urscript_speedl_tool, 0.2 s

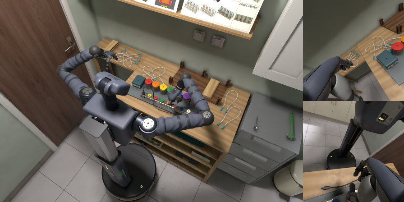R 141 1184 814, 17 98 -8, -91 13 -39, 10, tips 17 29 106, 18 65 108, 7 43 74, -10 40 66, -21 39 59. L -328 1055 1108, 0 100 0, -50 0 -87, 96, tips 15 12 123, 21 -106 124, 4 -106 125, -13 -107 122, -28 -104 102. Base. Camera 2204, -2 81 58, 100 3 0

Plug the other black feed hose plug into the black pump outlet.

speedl(in_tool([0.067, -0.019, 0.064, 0.27, -0.07, -1.20]), a=5) # right
rq_move(227) # right
set_thumb([0.000, 0.000, 0.000]) # right
set_index([0.000, 0.000, 0.000]) # right
set_middle([0.000, 0.000, 0.000]) # right
set_ring([0.000, 0.000, 0.000]) # right
set_little([0.000, 0.000, 0.000]) # right
speedl(in_tool([0.000, 0.000, 0.000, 0.00, 0.00, 0.00]), a=5) # left
rq_move(0) # left
set_thumb([0.000, 0.000, 0.000]) # left
set_index([0.000, 0.000, 0.000]) # left
set_middle([0.000, 0.000, 0.000]) # left
set_ring([0.000, 0.000, 0.000]) # left
set_little([0.000, 0.000, 0.000]) # left
set_base([0.000, 0.000, 0.00])
